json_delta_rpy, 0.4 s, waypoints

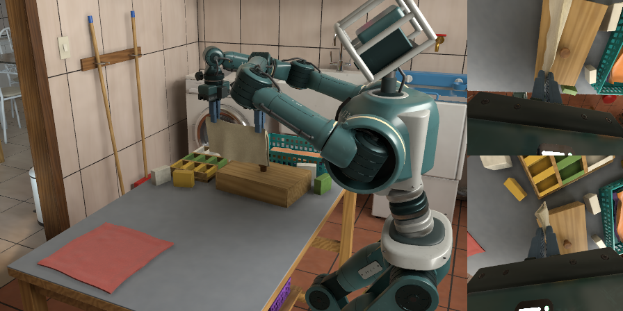R 590 -133 240, 0 -1 -100, -26 -97 1, 6. L 413 -87 237, 0 0 -100, -24 -97 0, 4. Base. Camera -87 1277 693, 37 -86 -35, -92 -39 -1

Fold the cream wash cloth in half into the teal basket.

{"right": {"position": {"x": 0.0, "y": 0.0, "z": 0.2}, "grip": 0.06}, "left": {"position": {"x": -0.1, "y": 0.1, "z": 0.1}, "rotation": {"roll": 0.0, "pitch": 0.0, "yaw": 0.1}, "grip": 0.02}, "base": {"forward": -25.0, "left": -60.4, "turn_left": 1.7}}
